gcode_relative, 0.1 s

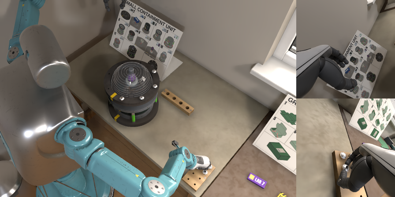R 499 -468 754, 0 0 -100, 88 -48 0, 7, tips 17 30 106, 18 62 107, 7 43 71. L 580 299 1122, 0 0 -100, -96 29 0, 49, tips 16 -15 124, 21 -79 125, 4 -79 125. Base. Camera 9 -752 2050, 34 46 -82, 81 -59 0

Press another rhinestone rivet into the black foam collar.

T1 G91 G1 X-0.2 Y-0.1 Z1.8 A0.0 B0.0 C0.0 S0.0
T2 G91 G1 X0.0 Y0.0 Z0.0 A0.0 B0.0 C0.0 S49.2
